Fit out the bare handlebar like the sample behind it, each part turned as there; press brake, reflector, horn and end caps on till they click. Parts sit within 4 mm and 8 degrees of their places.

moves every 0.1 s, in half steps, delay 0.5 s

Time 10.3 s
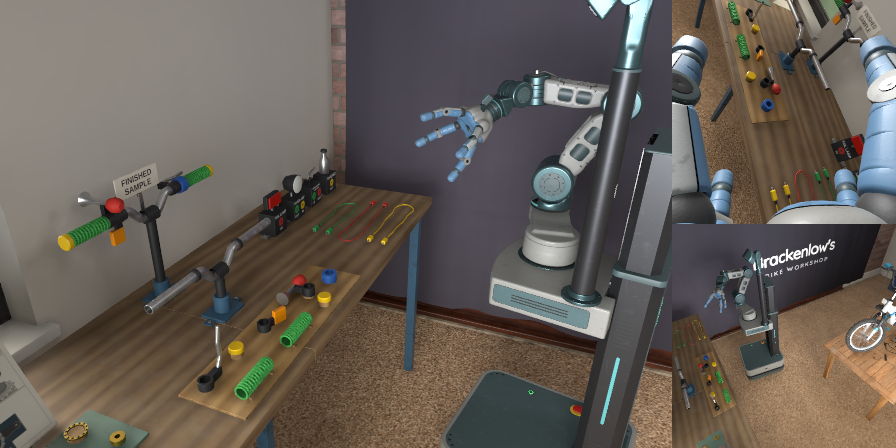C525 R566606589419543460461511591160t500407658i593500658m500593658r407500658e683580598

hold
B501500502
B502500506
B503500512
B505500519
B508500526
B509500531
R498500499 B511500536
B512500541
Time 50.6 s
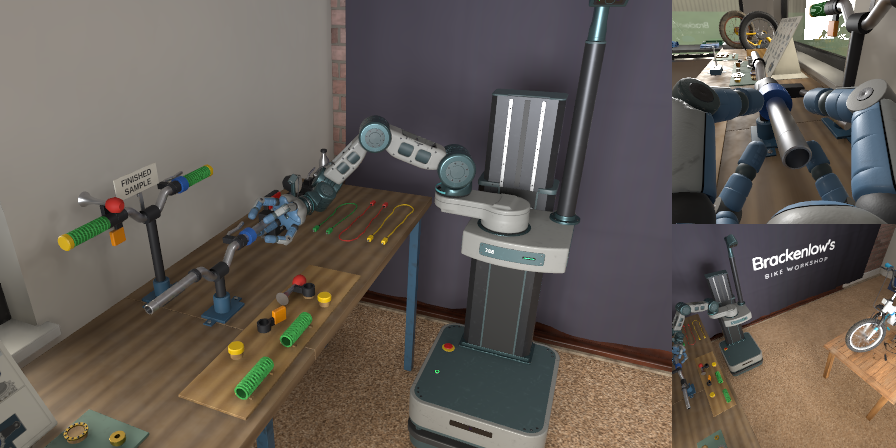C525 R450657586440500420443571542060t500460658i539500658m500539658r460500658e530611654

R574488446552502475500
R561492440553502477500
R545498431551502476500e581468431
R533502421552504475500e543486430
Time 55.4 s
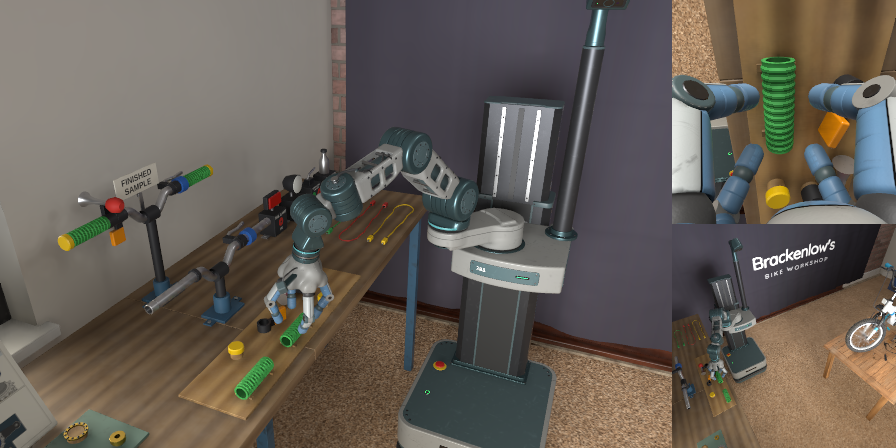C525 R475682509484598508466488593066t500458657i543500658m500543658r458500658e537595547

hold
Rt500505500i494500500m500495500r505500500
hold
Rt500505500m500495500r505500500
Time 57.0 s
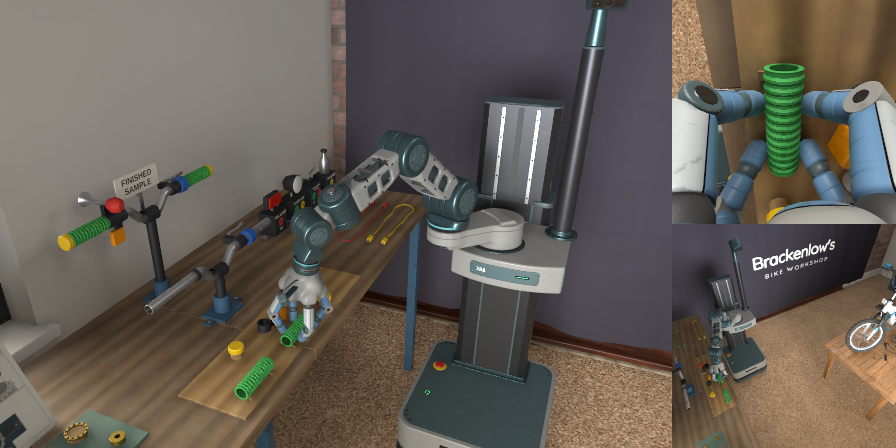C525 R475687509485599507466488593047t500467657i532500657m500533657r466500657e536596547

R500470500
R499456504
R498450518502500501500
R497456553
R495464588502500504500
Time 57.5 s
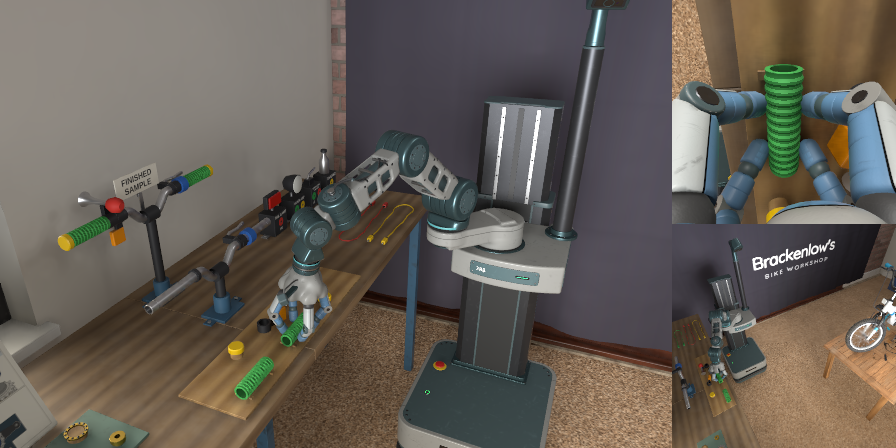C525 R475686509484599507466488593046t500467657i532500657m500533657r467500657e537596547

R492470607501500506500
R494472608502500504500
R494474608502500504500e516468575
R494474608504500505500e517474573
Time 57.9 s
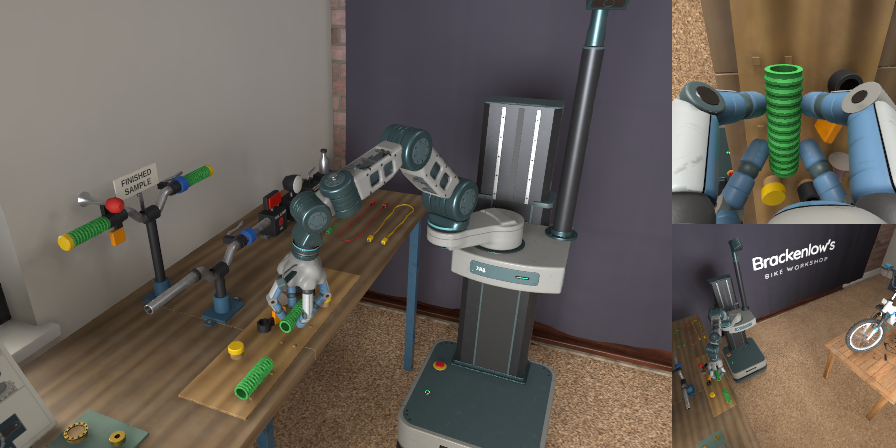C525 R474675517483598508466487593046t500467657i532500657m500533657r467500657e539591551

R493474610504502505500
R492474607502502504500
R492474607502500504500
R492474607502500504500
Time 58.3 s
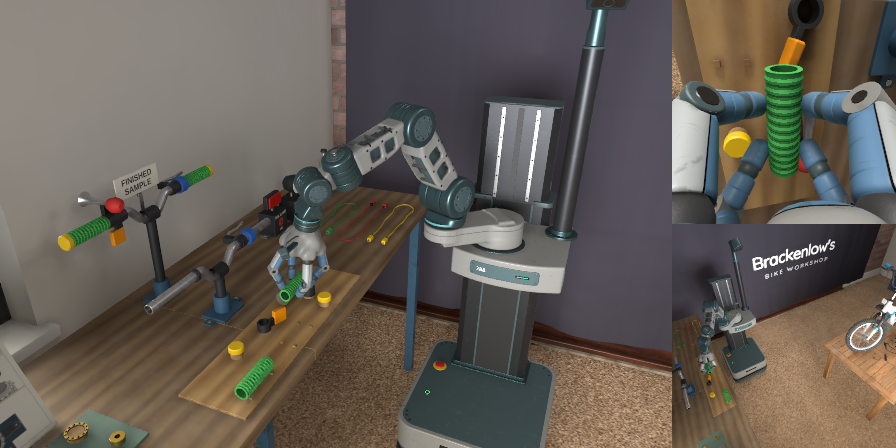C525 R473669541479597509466484593046t500467657i532500657m500533657r467500657e543582568

R493474605502500504500
R492474607504500505500
R492474607504500505500
R490476606502500504500
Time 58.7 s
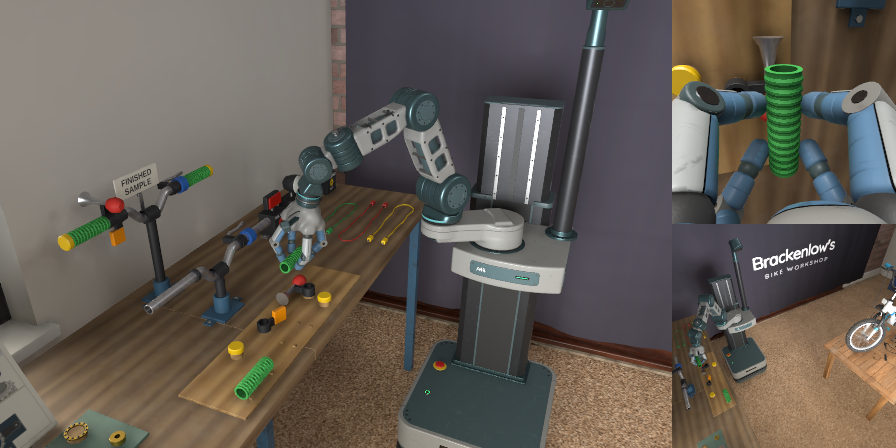C525 R471664561476597510467482593046t500467657i532500657m500533657r467500657e548577582

R475478596501500506500
R458482582503502507500
R447488551e466512519
R450496522
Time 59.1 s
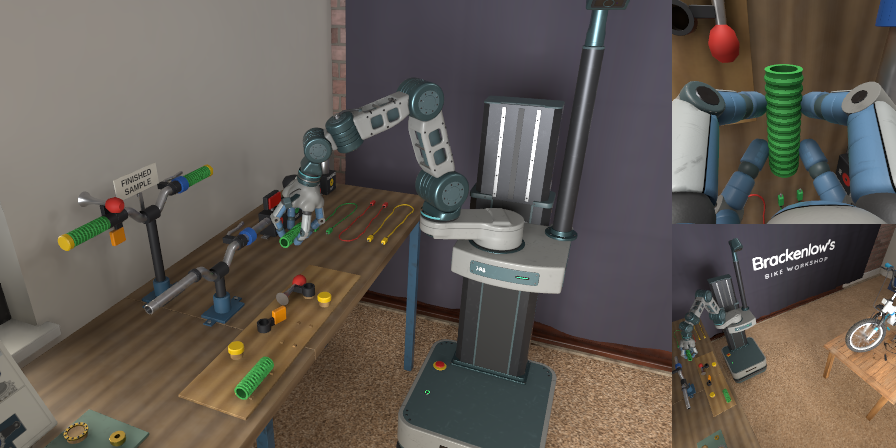C525 R469659584473595512467479592046t500467657i532500657m500533657r467500657e553574594

R470500506502500501500i495499498r503499499
hold
hold
Rt500503499i496499499m500498500r503499499
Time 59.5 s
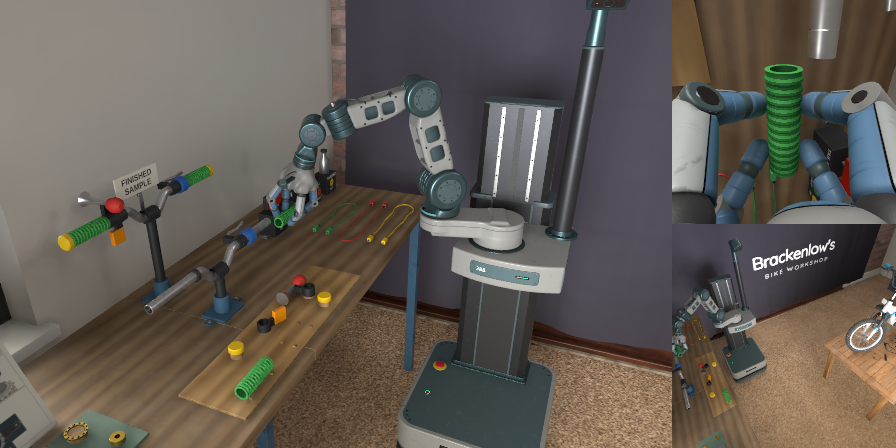C525 R461655602469594513469477592046t500467657i532500657m500533657r467500657e550575601

R498500499
R497498493499500502500
R496498488
R495498485
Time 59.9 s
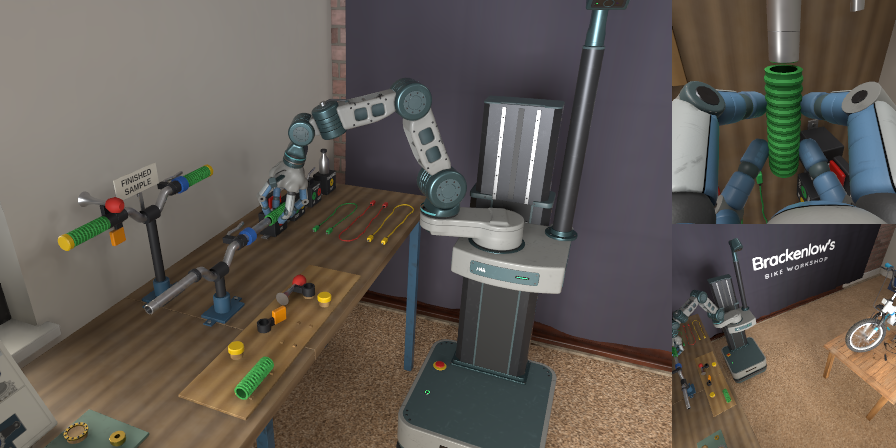C525 R457655603469594514469476592046t500467657i532500657m500533657r467500657e547577601

R494500487
R494500487
R494498484
hold
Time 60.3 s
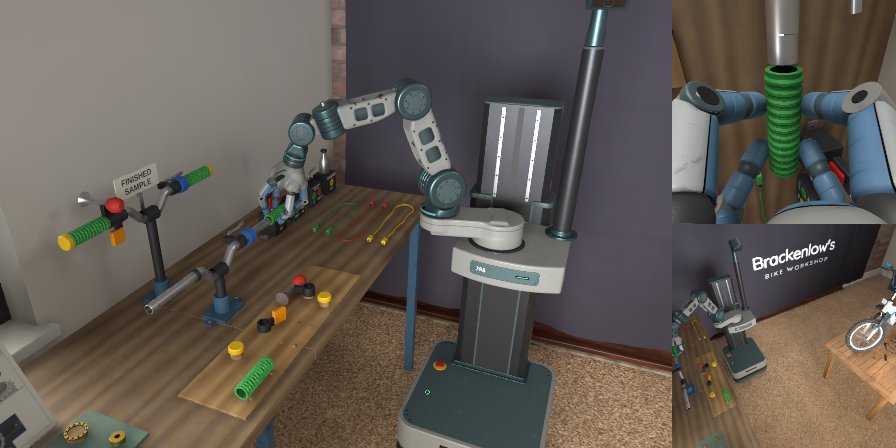C525 R457655601468594513469476592046t500468657i532500657m500533657r467500657e547577600

hold
R498498496
hold
R499500494t500503498i495499498m500495498r504499499
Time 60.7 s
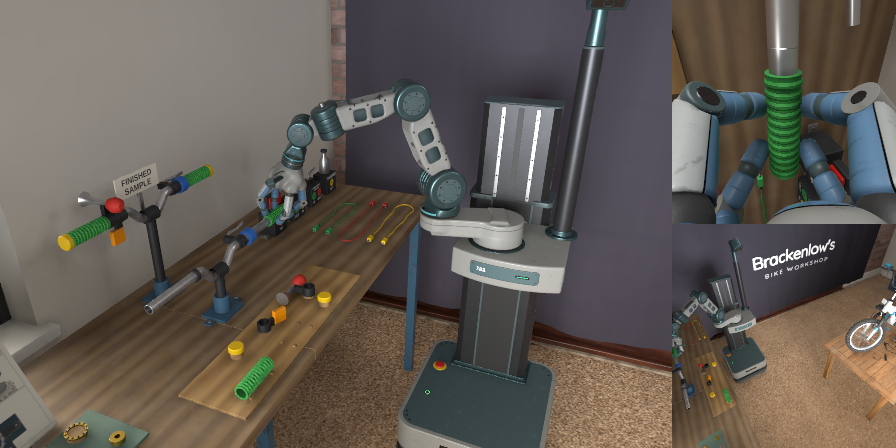C525 R456655599469594514469476592046t500468657i531500657m500533657r468500657e545577599

R492500480499500502500t500506497i490499496m500490496r509499497
R482498462t500507497i489499496r509499497
R475498440i490499496r509499497
R468498429t500506498i491499497r509499497
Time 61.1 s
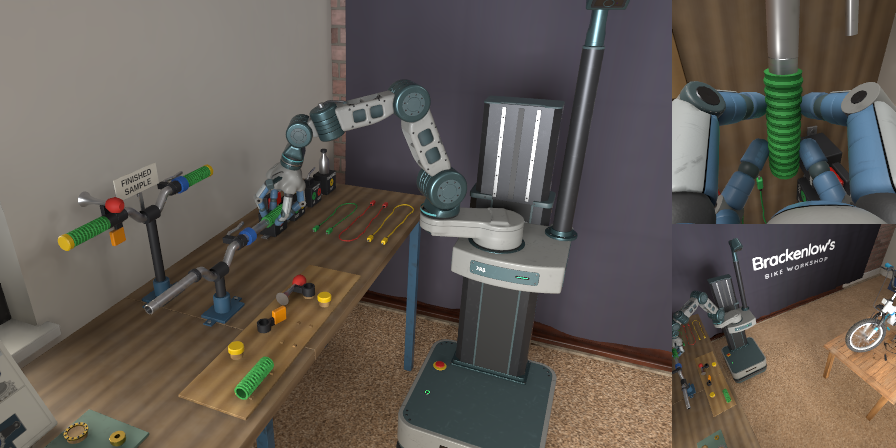C525 R455655598468594514469476592046t500468657i531500657m500533657r468500657e545577599

R469498430499500502500i490499496r509499497
R473498442i490499496r509499497
R482498457i489498496m500491497r509498497
R488498471i489498496r509498497
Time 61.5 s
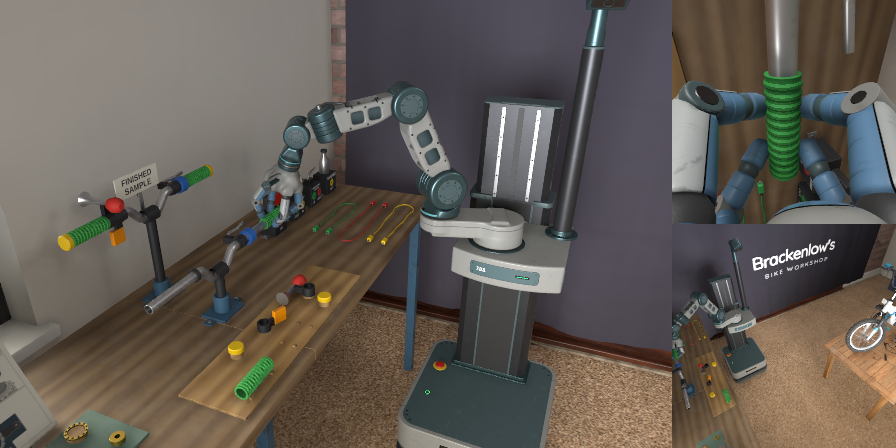C525 R453655592468594513469476592044t500468656i531500657m500531656r468500656e542579595

R493498481i489498496r509498497
R494498487i489498496r509498497
Ri489498496r509498497
Ri489498496r509498497
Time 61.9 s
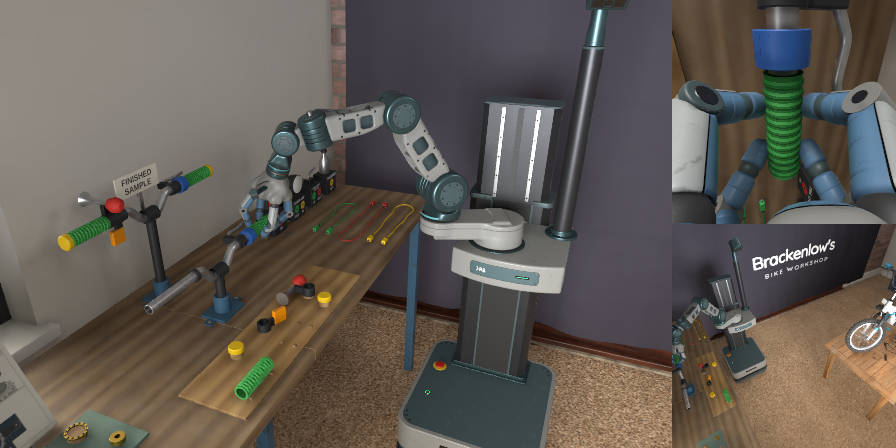C525 R447655579468594513469477592045t500468656i531500657m500532656r468500657e536583586

Ri489498496r509498497
Ri489498496r510498497
Rt500505499i492499498m500493498r507499498
Rt500502499i497500499m500498499r502500499
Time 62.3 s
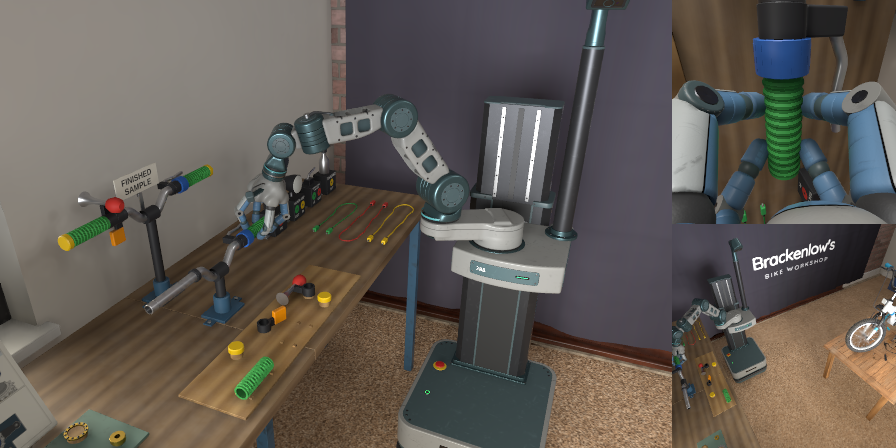C525 R446655577468594513469477592046t500467657i531500657m500532657r467500657e535584585

Rt500499500i501500500m500501500r499500500
Rt500497500i503500500m500503500r497500500
Rt500495500i505500500m500505500r495500500
Rt500491500i510500500m500508500r492500500
Rt500491500i510500500r493500500
Rt500496500i506500500r496500500
Ri502500500
hold
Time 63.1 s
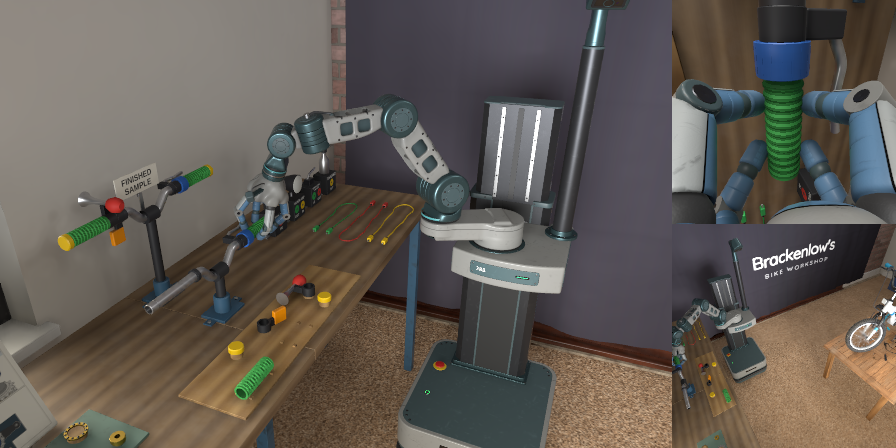C525 R446655577468594513469477592053t500464657i535500657m500536657r464500657e535584584

hold
hold
R513478509
R530458517500498500500t500504500i495500500m500496500r504500500
R548452510499490497500
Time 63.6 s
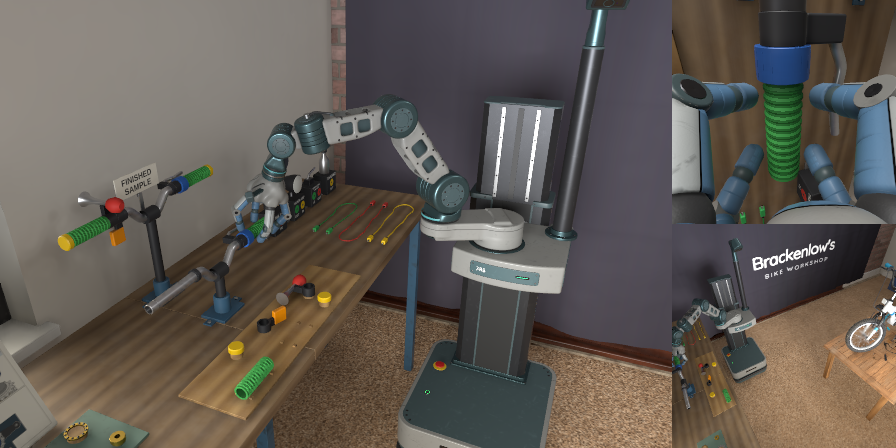C525 R446655576468594513469477592066t500457657i543500657m500542657r458500657e535584584

R560466492502478494500r504500500
R566496462503464492500t500500501
R567522438502454489500t500503500i494500499m500494499r506500499e538484515
R564536427502448489500t500501500i498500500m500499500r501500500
R563540429501448491500t500504499i493500499m500494499r506500499
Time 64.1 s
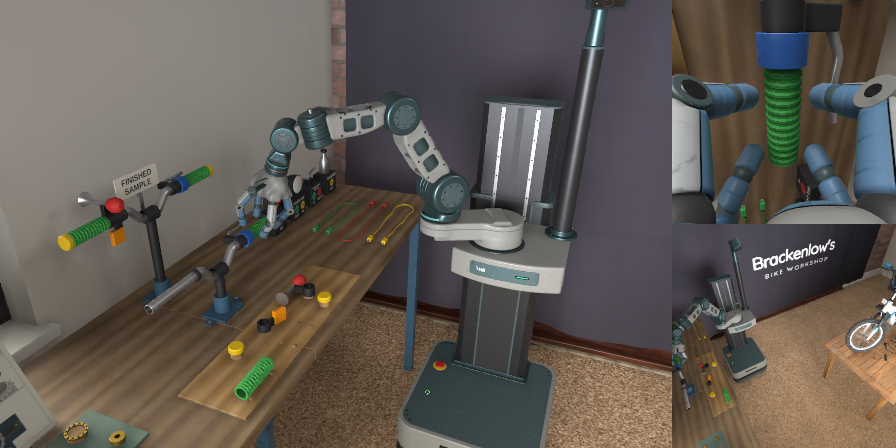C525 R450649579467594512468477592062t500459657i541500657m500541657r459500657e541580587

R565540426500446493500t500500501i502500501m500502501r498500501
R567538427498446492500t500500501m500502501
R566538428497448493500
R563540429498448496500i502500500
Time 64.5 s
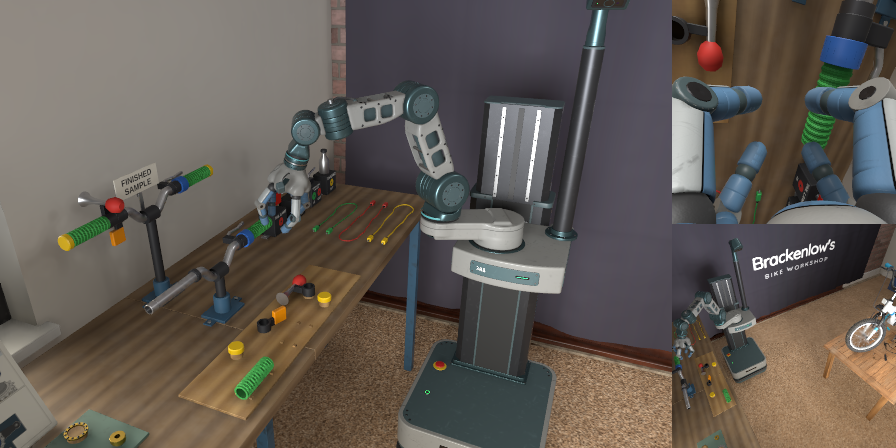C525 R465651567471596504438478575054t500462657i536500657m500536657r465500657e550575590

R556546436498452499500
R546554449498458499500
R528556468498476499500
R512548486498492499500
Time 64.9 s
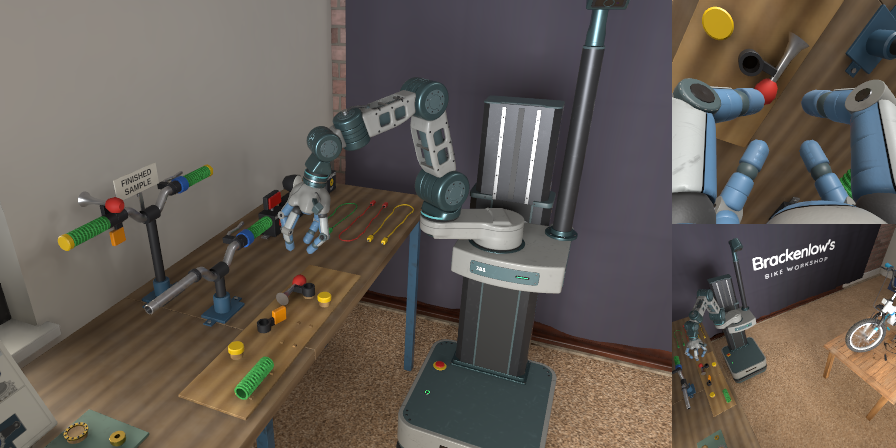C525 R478658553475597495415481549055t500463658i536500658m500537657r464500657e555574590

R505530496
hold
hold
hold
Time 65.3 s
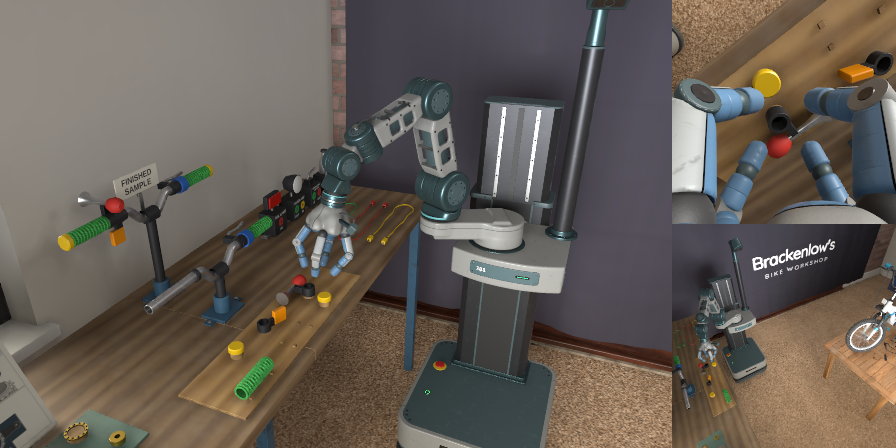C525 R489669540479597486403482519055t500463658i537500657m500537657r463500658e555574587

hold
hold
R497522501t500502499i498500499m500498499r502500499
R497542501501500498500t500505498i493500498m500493498r507500498
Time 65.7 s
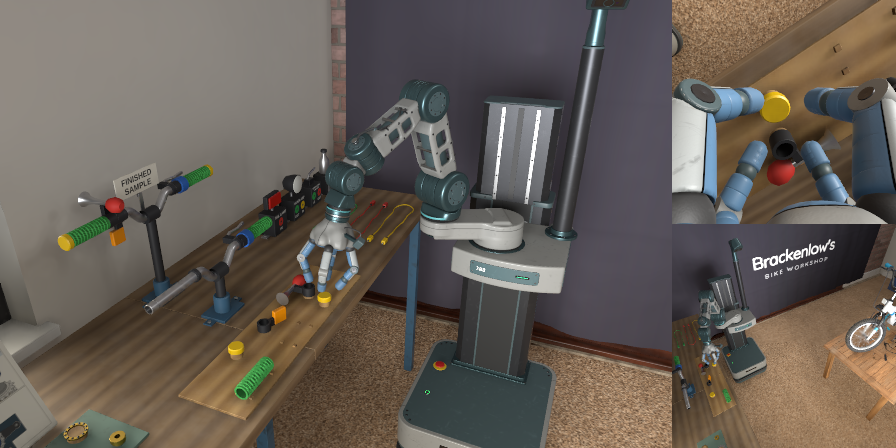C525 R490674539480597486403482518055t500463658i537500657m500537657r463500658e554575586

R499542502t500501500i499500500m500499500r502500500
R500532500t500503499i496500499m500496499r505500499
R500526500t500502501i499500501m500499501r501500501
R500524500t500501500i498500500m500498500r502500500
R502514501t500501501i500500501m500500501r499500501
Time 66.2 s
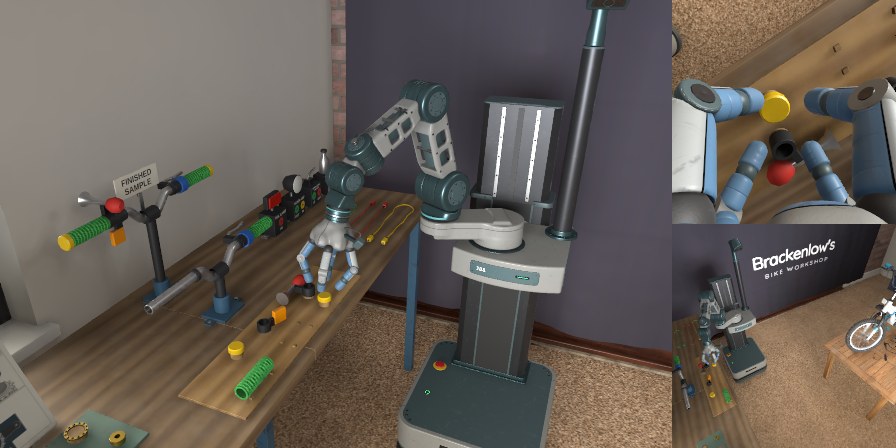C525 R490677540480597486403483518054t500464657i537500657m500536657r464500657e551576584

Rt500502499i497500499m500497499r504500499
Rt500499500i501500500m500501500r499500500
Rt500503499i496500499m500496499r504500499
Rt500503501i498500501m500497501r503500501
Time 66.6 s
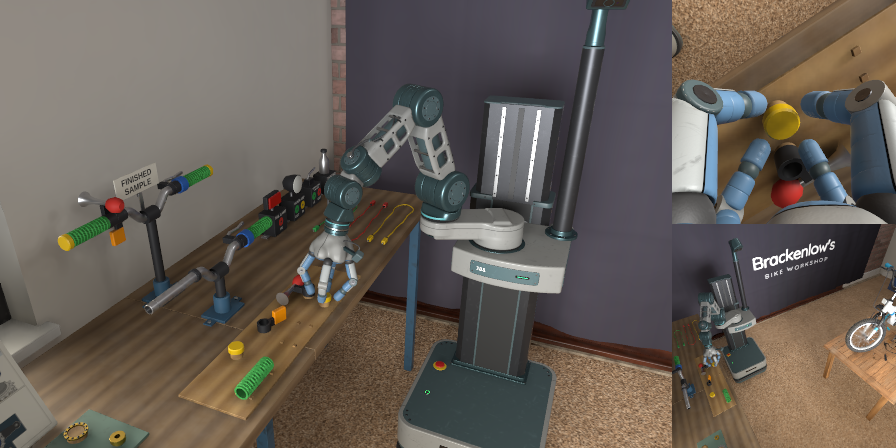C525 R490684539481597486403483518046t500467657i533500657m500533657r468500657e549577582

Ri497500501
Rt500503501i497500501m500497501r503500501
Rt500505500i496500500m500496500r505500500
Rt500506500i495500500m500495500r505500500
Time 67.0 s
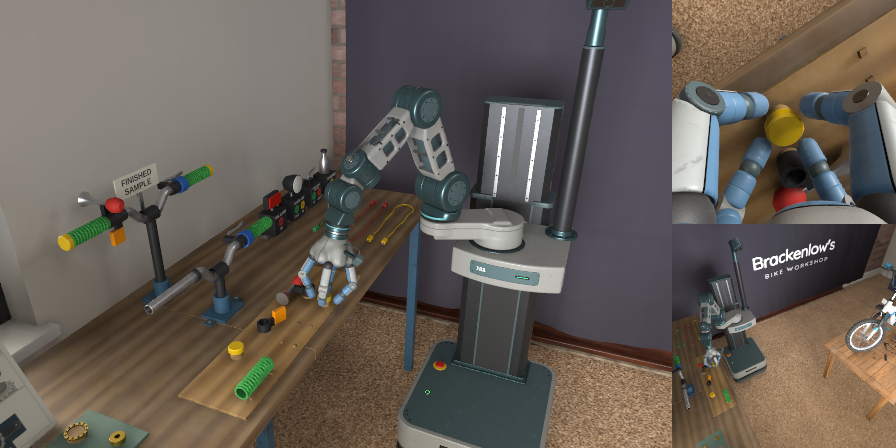C525 R490686540481597486403483518045t500468657i532500656m500532657r469500657e548577582

Rt500506500i495500500m500495500r505500500
Rt500502499i498500499m500498499r502500499
Rt500504498i494500497m500494497r507500497
Rt500507496i489500495m500489495r512500495
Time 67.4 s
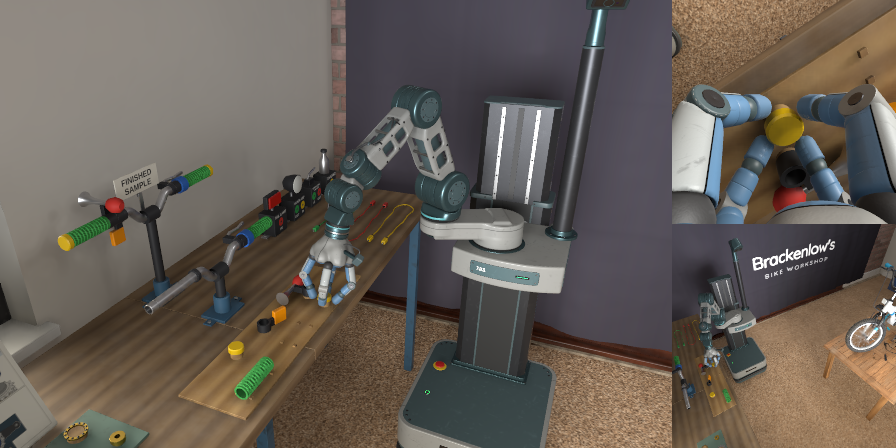C525 R490685540481597486403483518034t500474658i527500657m500527657r474500658e549577582

Rt500508496i488500495m500488495r513500494
hold
hold
R498486499
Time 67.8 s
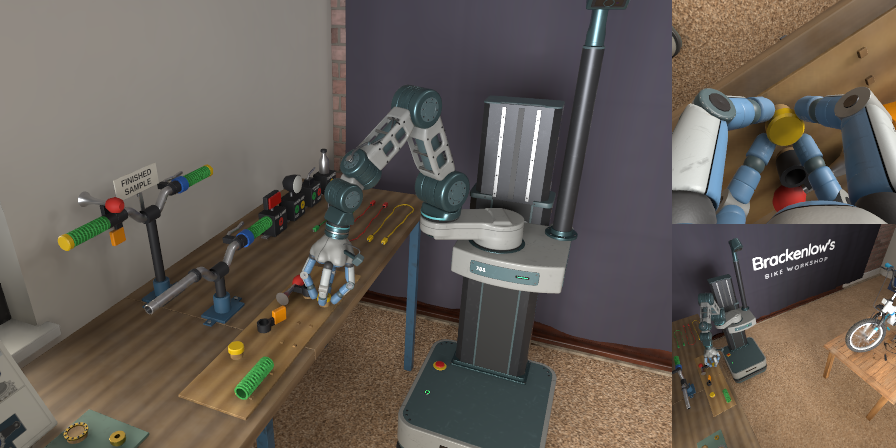C525 R490685540481597486403483518032t500475658i526500657m500526658r475500658e549577582

R500472500e511496517
R498458503
R495452511497502501500
R490458527484514506500
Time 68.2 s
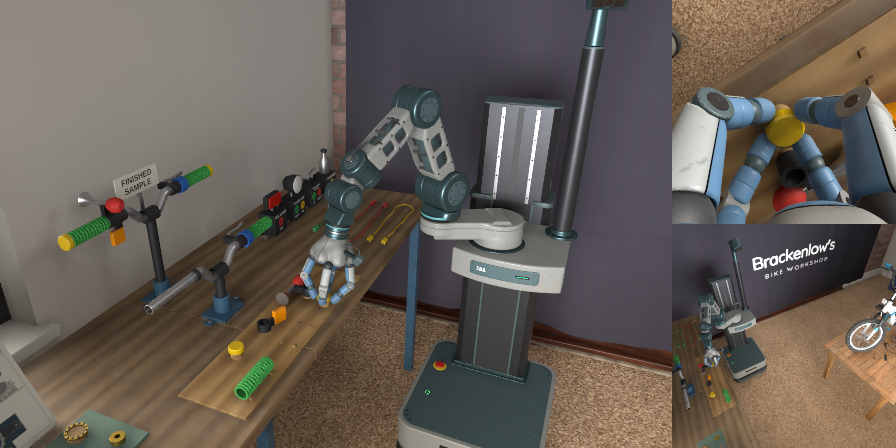C525 R490685540481597486403483518030t500476657i525500657m500525657r476500657e548577582

R483468548471526512500
R479474565462530514500
R477480568459530511500
R475482567457530508500
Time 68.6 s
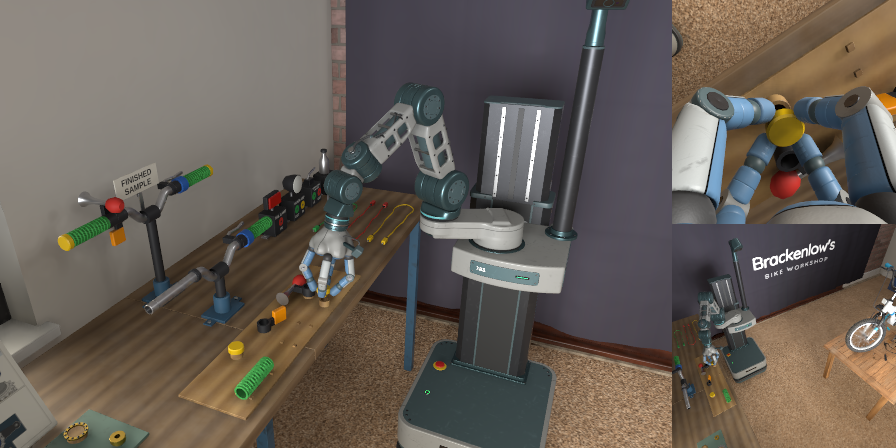C525 R489676541479597484403483520030t500476657i525500657m500525657r476500657e552576586

R474482569457528508500
R476480570455526506500
R477480568455524504500
R475482567453524503500
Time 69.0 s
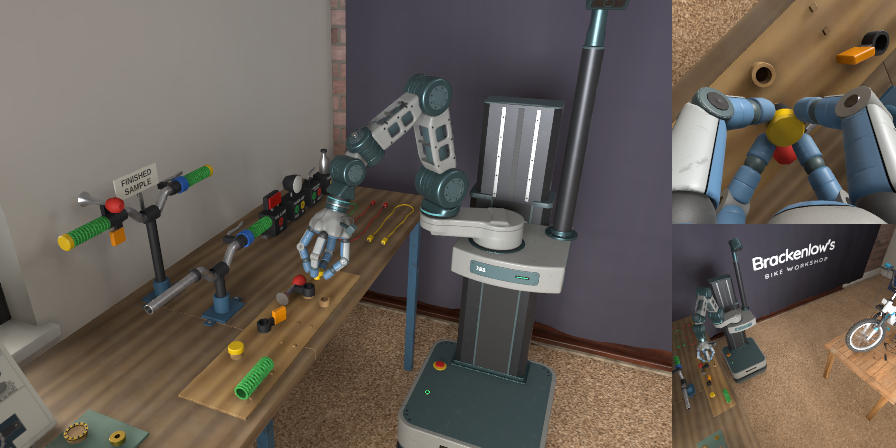C525 R485671552467588467411482542030t500476657i525500657m500525657r476500657e559573601

R473482566451522502500
R475482567452518500500
R475482567451516499500
R473482566449516498500
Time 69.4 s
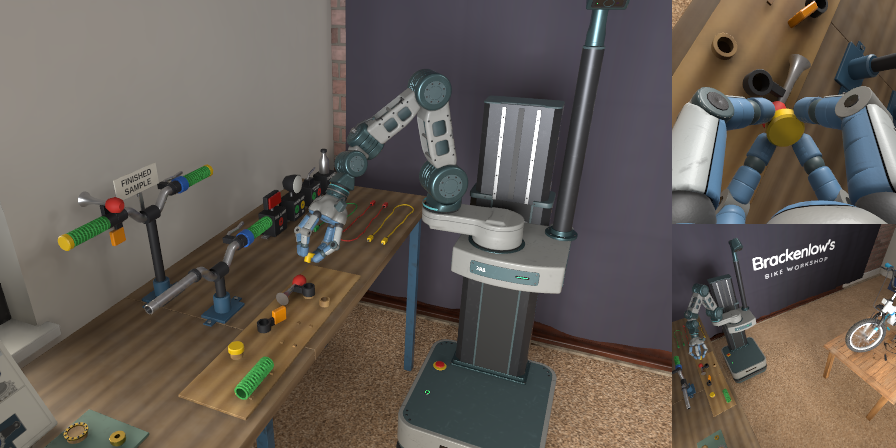C525 R479667567455573448422496563030t500476657i525500657m500525657r476500657e560573615

R473482566449514498500
R469484561449510498500
R466488556448508495500
R457492544448506495500
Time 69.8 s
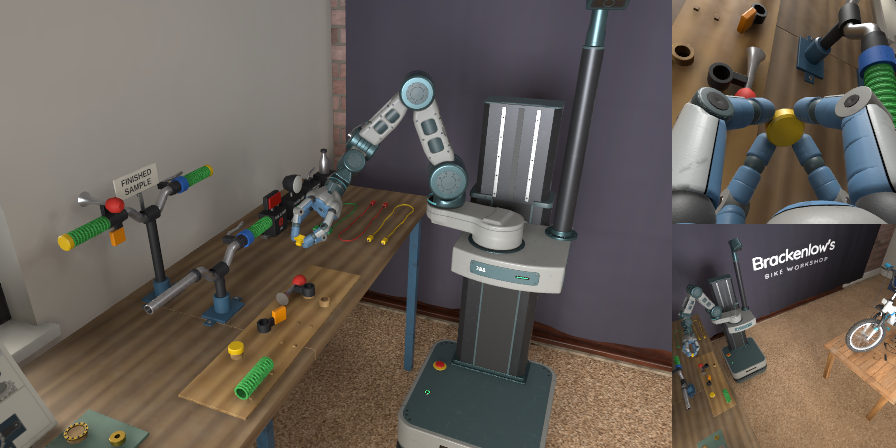C525 R473661582445548432434525571030t500476657i525500657m500525657r476500657e552578629

R451496530448502495500
R453500517457500496500
R458504506467500495500e477578521
R475502498481500497500e497554512
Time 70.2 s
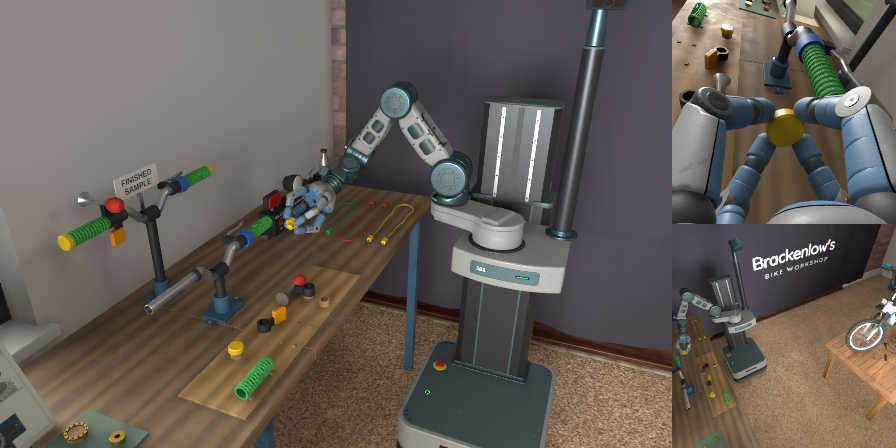C525 R465657595440522423441553562030t500476657i525500657m500525657r476500657e542590646

Re502524504
hold
hold
hold
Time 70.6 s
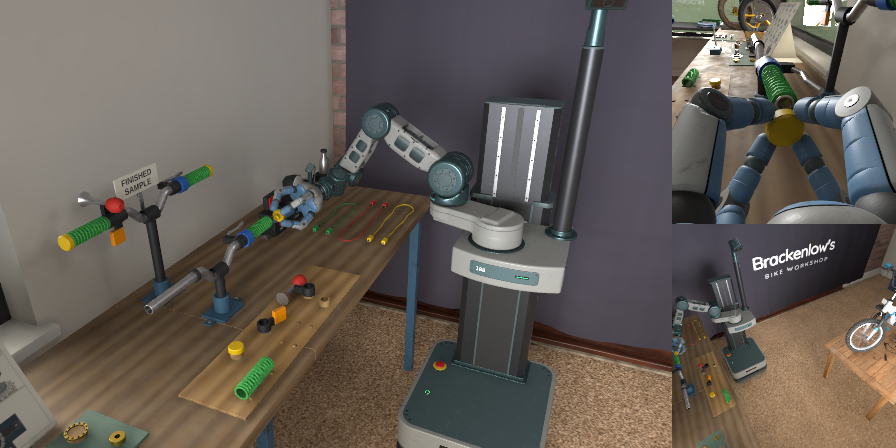C525 R456656599440502420444570544030t500476657i525500657m500525657r476500657e532608654

hold
R499500497
R499500497
hold
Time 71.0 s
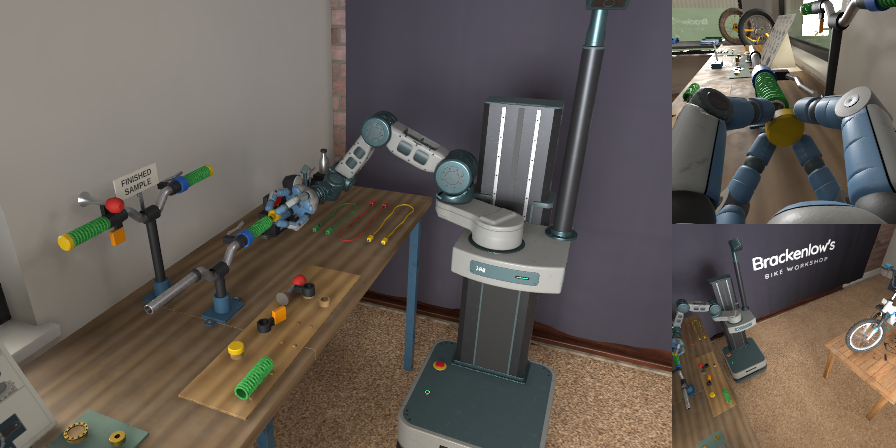C525 R455656599440501420444571543030t500476657i525500657m500525657r476500657e532611655

R501500498
hold
hold
R497500491
R492500483
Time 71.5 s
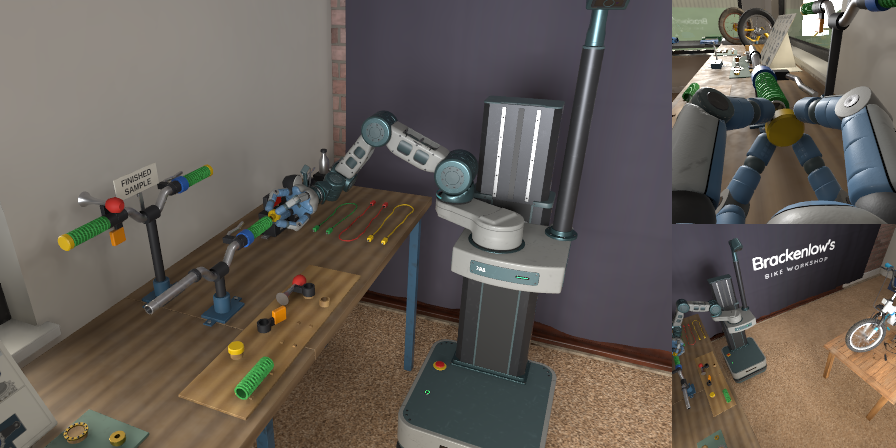C525 R455656599440501420444571543030t500476657i525500657m500525657r476500657e532610654

R493502478
R492502483
R494500484
R494500484
R494500487501502503500
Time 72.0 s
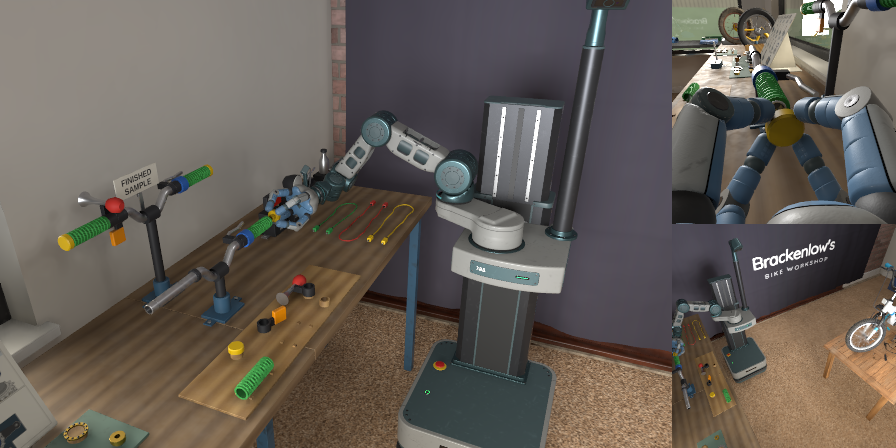C525 R455656597440501420444571543030t500476657i525500657m500525657r476500657e531610653

R494500487
R497500491500500500500
hold
hold
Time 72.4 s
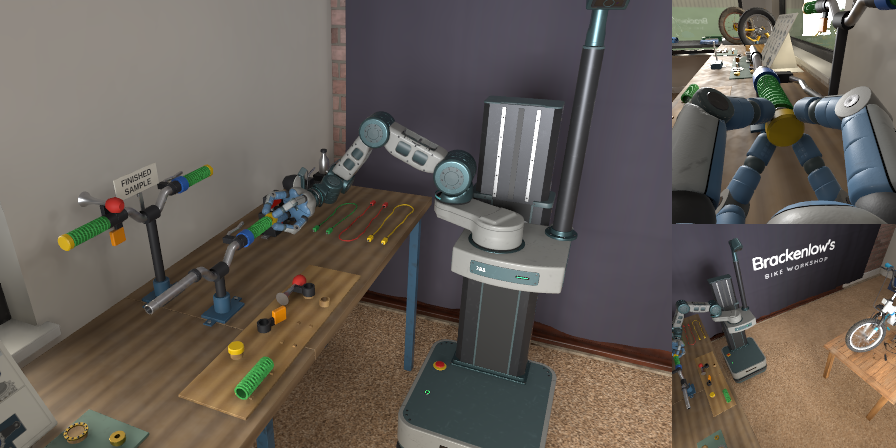C525 R453657593440501420444571543030t500476657i525500657m500525657r476500657e530610651

R499500494t500509496i485500493m500484492r516500492
R495500490t500517492i473500485m500472485r528500484
R492500483t500525486i462500475m500462475r538500474
R489498473
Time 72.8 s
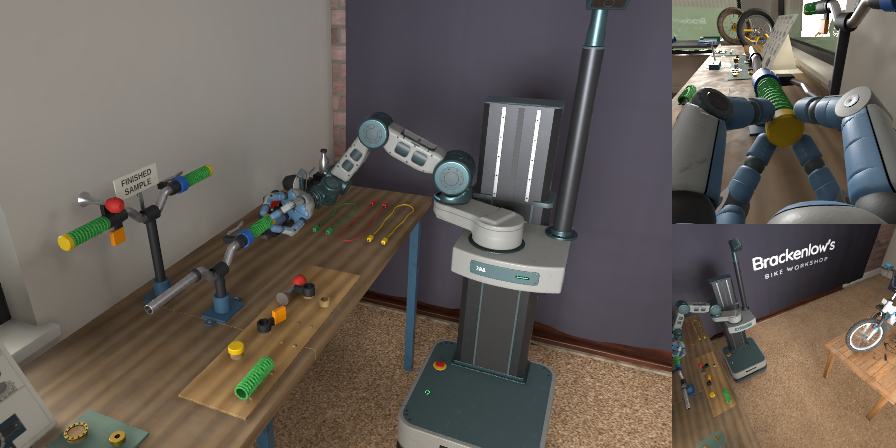C525 R452657591439501421444570544030t500476657i525500657m500525657r476500657e529610649

R486500467i463500476
R484500463t500525486
R484500463
R484500463
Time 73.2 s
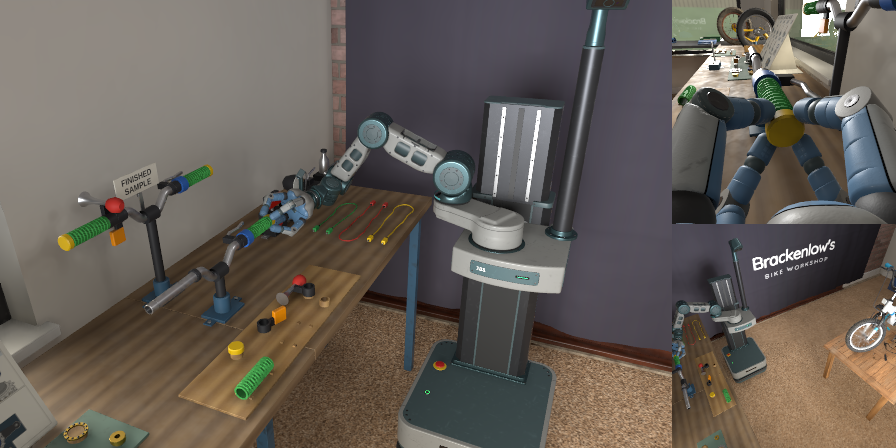C525 R452657591439501421444570544028t500476656i524500656m500524656r477500657e529610649

R484500463
hold
R485500464
R489500473
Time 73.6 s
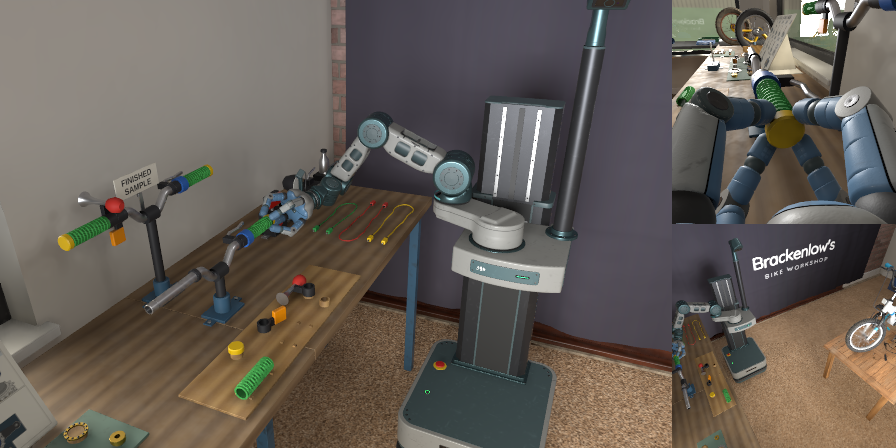C525 R452656591438501421444570544028t500477656i524500656m500524656r477500656e528610648

R495500485
R498500492
R501500498
R502500504
R506500506
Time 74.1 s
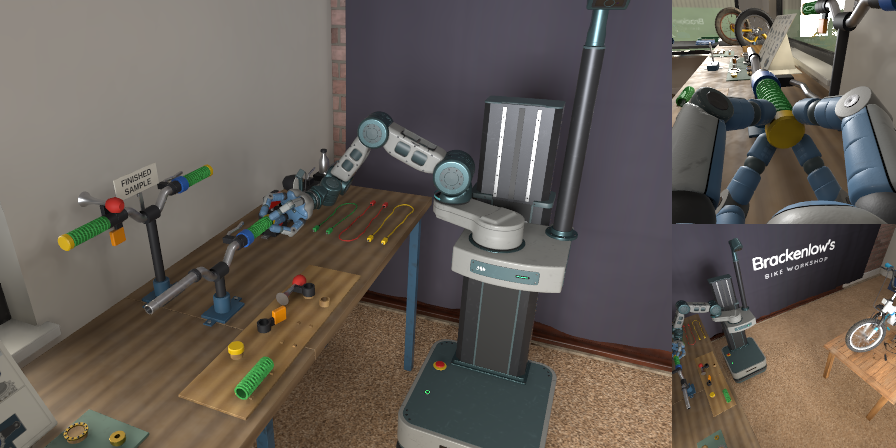C525 R452656591439501421444570544028t500477656i524500656m500524656r477500656e528610648

R505500508
R505500508
R506500509
hold
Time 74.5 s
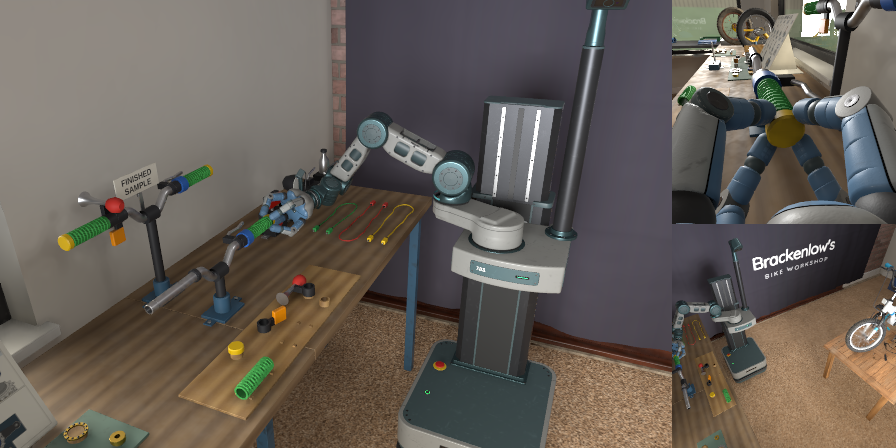C525 R452656591439501421444570544028t500477656i524500656m500524656r477500656e529610649

Rt500519490i471500483m500471483r529500483
Rt500507497i489500495m500489495r511500495
R505500510t500499500i501500500m500501500r499500500
R505500510t500497500i503500500m500503500r497500500
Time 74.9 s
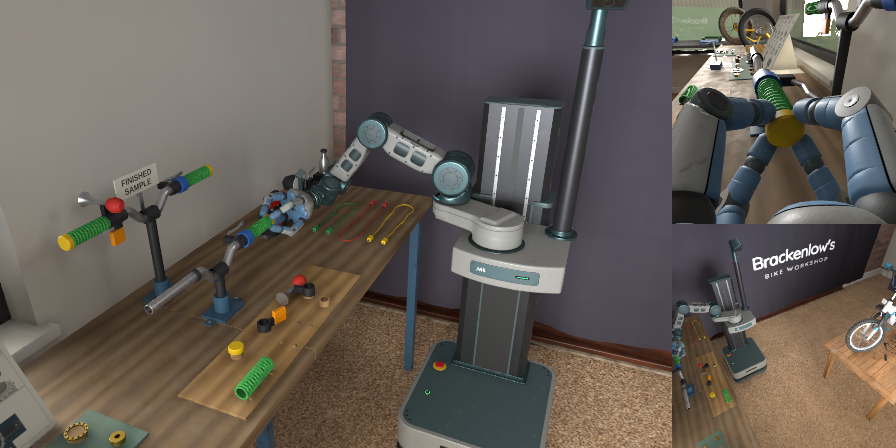C525 R452657591440501420443570543028t500477656i524500656m500524656r477500656e529610649

Rt500496500i504500500m500505500r496500500
R504500505
Rt500498500
Rt500498500i502500500m500502500r497500500
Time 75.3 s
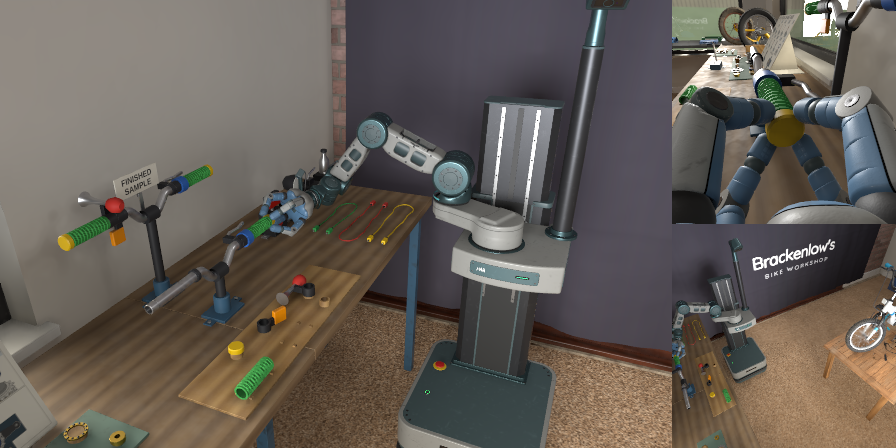C525 R452657591440501420444570543031t500475656i526500657m500525657r476500657e529610649

R499498497t500497500i502500500m500502500r496500500
Rt500497501i502500501
Rm500502501
Rr498500501
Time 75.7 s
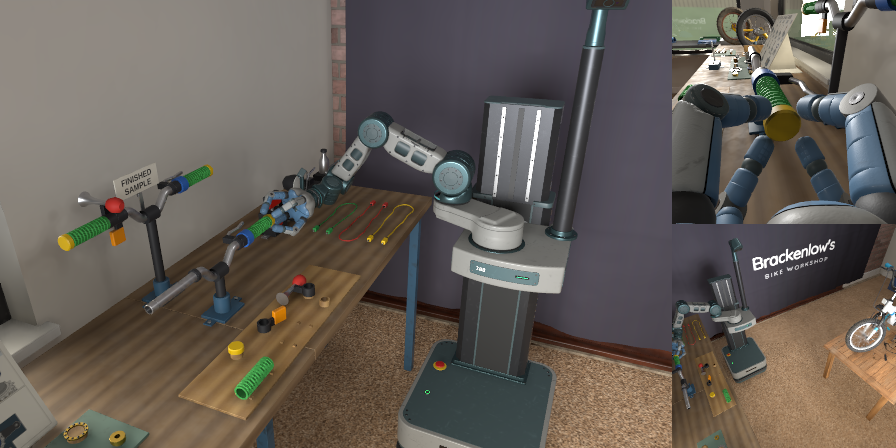C525 R453657593439501421444570544039t500471656i529500657m500530657r472500657e529610650

Ri501500500
hold
hold
R501500503
